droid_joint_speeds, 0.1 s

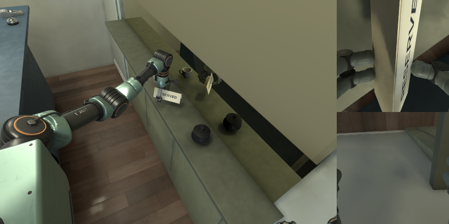R joints 57 0 59 0 -116 -90, 657 -237 1201, 0 0 -100, 0 100 0, 126, tips 0 -75 146, 12 74 147, -12 74 147. L joints 57 35 43 18 -103 19, 592 572 1172, 1 1 -100, -71 -71 -2, 38, tips 0 29 130, 12 -27 130, -12 -27 130. Torso joints 924. Camera 258 -155 1865, 32 62 -71, 90 -43 3

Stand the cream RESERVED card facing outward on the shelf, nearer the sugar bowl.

[0.00, 0.00, 0.01, 0.00, -0.01, 0.00, 0.00, 0.000, 0.000, 0.000, 0.000, 0.000, 0.000, 0.000, 0.000, 0.000, -0.03, 0.01, 0.56, 0.27, -0.29, -0.09, 0.81, 0.000, 0.000, 0.000, 0.000, 0.000, 0.000, 0.000, 0.000, 0.000, 0.000]
